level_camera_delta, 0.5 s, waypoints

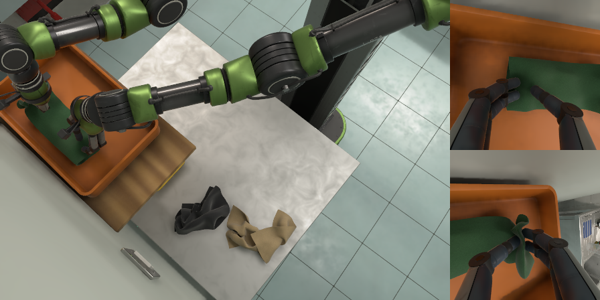R -495 914 415, -48 85 21, -59 -49 64, 1, tips 0 -15 145, 12 3 147, -12 3 146. L -361 952 307, -37 90 -24, -72 -11 69, 16, tips 0 17 146, 12 -16 146, -12 -15 146. Base. Camera 2141, 0 96 28, 100 0 0

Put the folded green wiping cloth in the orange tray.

R500507500500500499499t500527486i500479488m500482490 L505502497500500500501t500500500i500500500m500498502 B500500500
